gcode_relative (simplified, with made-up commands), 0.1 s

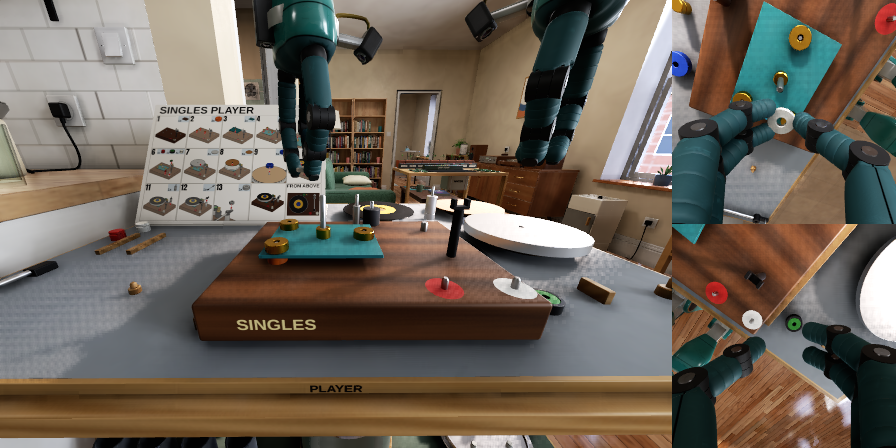R 413 -189 178, 0 0 -100, 69 -72 0, 30, tips 0 -24 146, 12 23 147, -12 23 146. L 443 30 161, 0 0 -100, -93 -38 0, 13, tips 0 16 145, 12 -15 146, -12 -15 146. Base. Head 0 19. Camera 192 0 177, 95 0 -32, 0 -100 0

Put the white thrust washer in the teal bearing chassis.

T1 G91 G1 X0.0 Y0.0 Z0.0 A0.0 B0.0 C0.0 S30.6
T2 G91 G1 X3.1 Y-5.3 Z-4.7 A0.0 B0.0 C0.0 S0.5
